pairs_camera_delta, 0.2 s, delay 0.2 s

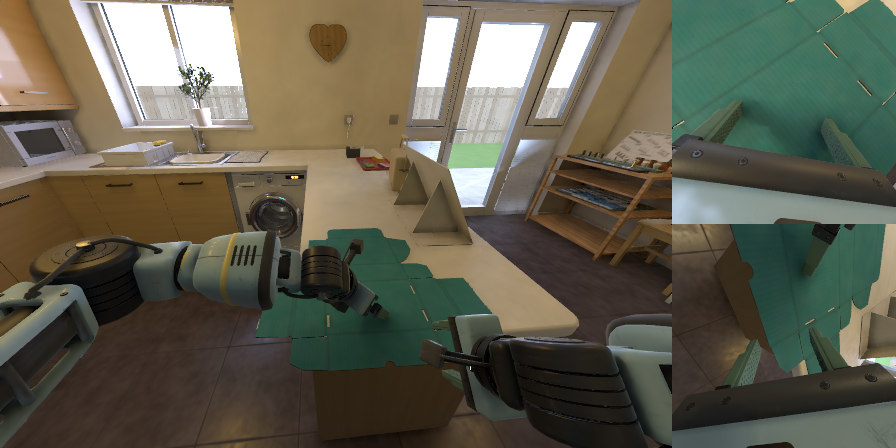R 190 217 389, -5 37 93, -6 -93 36, 65. L 68 180 536, 44 48 76, 69 36 -63, 105. Base. Head 10 29. Camera 437, 0 -87 -49

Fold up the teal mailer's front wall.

R: position x=-9 y=+12 z=+3 rotation rx=+0.0 ry=+0.0 rz=+0.1 | L: position x=+0 y=+7 z=+4 grip=+1 | base forward=+0 left=+0 turn_left=+0.0
